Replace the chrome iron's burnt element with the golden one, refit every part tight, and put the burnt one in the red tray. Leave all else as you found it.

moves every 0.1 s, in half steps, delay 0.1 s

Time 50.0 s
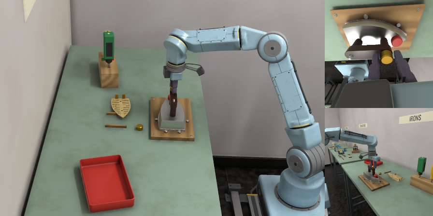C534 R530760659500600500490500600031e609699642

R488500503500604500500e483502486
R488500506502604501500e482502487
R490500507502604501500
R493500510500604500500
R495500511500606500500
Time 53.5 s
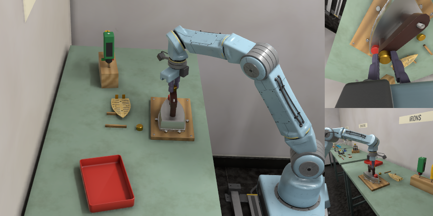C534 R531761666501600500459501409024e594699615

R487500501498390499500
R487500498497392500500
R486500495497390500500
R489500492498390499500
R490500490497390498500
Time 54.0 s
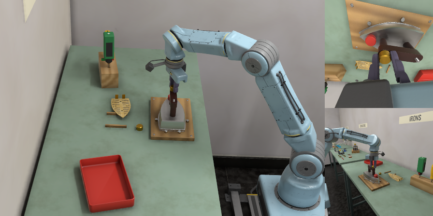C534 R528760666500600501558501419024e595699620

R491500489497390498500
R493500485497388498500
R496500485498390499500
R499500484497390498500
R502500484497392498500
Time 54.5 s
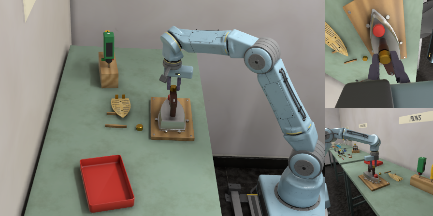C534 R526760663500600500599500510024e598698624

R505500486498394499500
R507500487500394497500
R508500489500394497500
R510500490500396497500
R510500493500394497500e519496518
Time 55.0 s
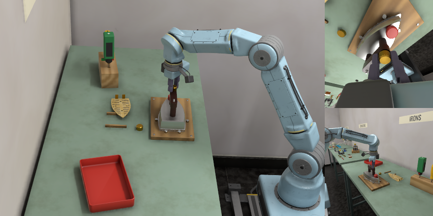C534 R528760661500600500554500584024e601697627

R512500494500394497500
R512500497498394499500
R513500499498394499500
R510500503498396499500
R509500504498400499500
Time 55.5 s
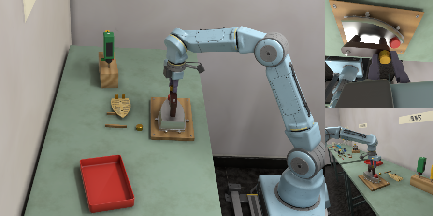C534 R531760660500600500457500591024e606696631

R508500506498398499500
R507500507500398497500
R504500508500400497500
R501500508497404498500
R499500509497408498500e507512532
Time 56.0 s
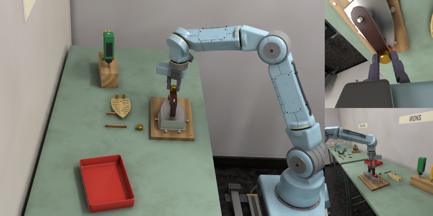C534 R532760662500600501402500518024e609697635

R499500509498408499500e507512535
R496500509498402499500e503512530
R495500506500412497500e498512523
R495500504500444500500
R496502499500470500500
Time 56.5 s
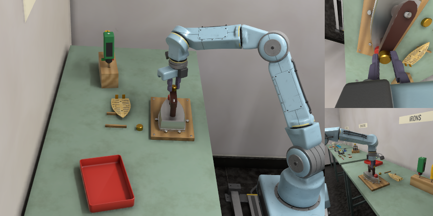C534 R532760665500600500420500440024e610699643

R496502499500480500500e502512524
R496504499500482497500e506524546
R496502499500482500500e508532560
R495504496500480500500e507544572
R494502498500482500500e506554578
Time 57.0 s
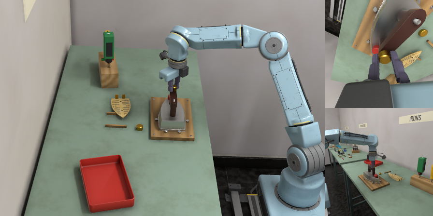C534 R532760665501600500434501425024e612704652

R494502498500490500500e501540553
Re499518522
hold
hold
R497500498499502502510
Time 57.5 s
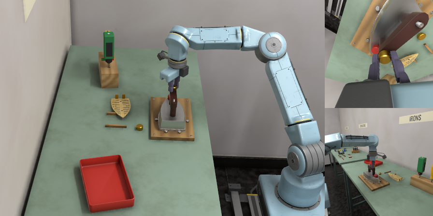C534 R532760665501600500439501421024e613711663

R497500498499502502507
R497500498500500500500
hold
R498502496500514500500
R502502494500542500500
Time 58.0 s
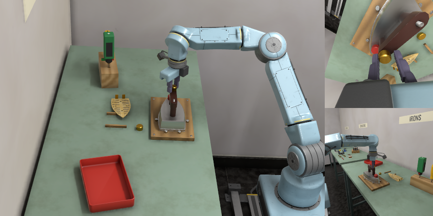C534 R532760666501600500436500423031e613711663

R506502492500568500500e505480479
R507500487502588501500e503460448
R507500487502598501500e499454436
R502498487502602501500
R500500490502602501500
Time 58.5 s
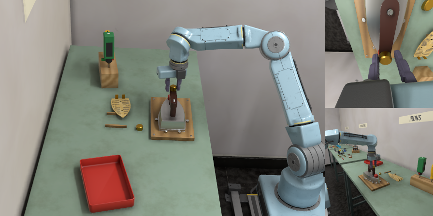C534 R533760663501600500400501493031e613703651

R498500489502602501500
R497500488502602501500
R494500488500602500500
R491500491500600500500e490494483
R490500493502602501500e489496485
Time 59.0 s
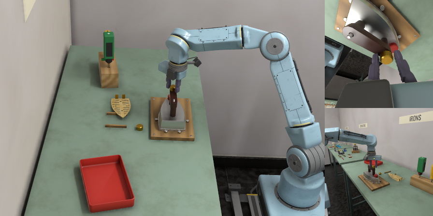C534 R532760660501600500438501578031e611700645

R488500496502602501500e488498482
R488500496502604501500e484498481
R488500499502604501500e484498484
R489500502500606500500
R488500506500606500500
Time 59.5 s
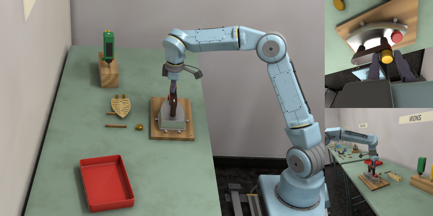C534 R529760659500600500521500598031e608699641

R488500506502606501500
R490500507502606501500
R493500510500604500500
R495500514500606500500e487504493
R498500513502608501500e492502494
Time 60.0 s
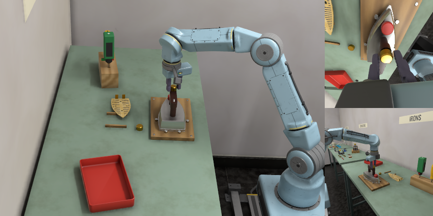C534 R526760662500600500597500525031e603700636

R499500514502610501500
R503500512500606500500
R506500512500606500500
R507500510502606501500
R509500509502604501500
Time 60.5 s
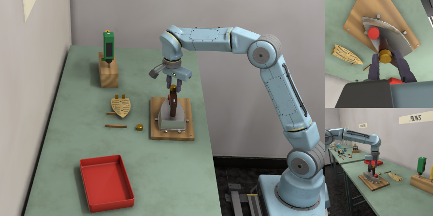C534 R527760665500600500571500430031e601699632

R513500507500604500500e503494490
R514500505500604500500e504494488
R513500502502606501500e503494482
R511500498502604501500e502492480
R512500497502606501500e502492480
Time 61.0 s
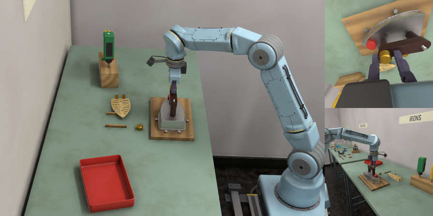C534 R530760666500600500490500401031e601698629

R512500494502606501500
R509500494502592501500
R505500496500560500500e494496478
R502500497500534500500e483500468
R501500496500524500500e474504457
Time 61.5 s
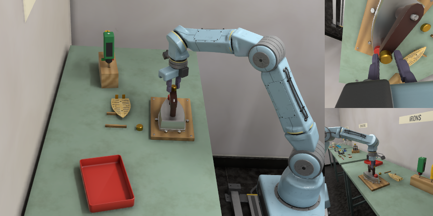C534 R532760665500600500423500437031e601696623

R501500496500524500500
R500500497500524500469
R501500498500518500500
Re485506477
R500500500
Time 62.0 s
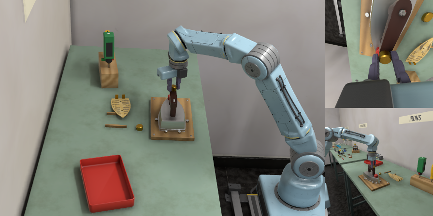C534 R532760664500600500412500453024e594698613

hold
hold
hold
R500500503500482500500e497502498
R498500503500452500500
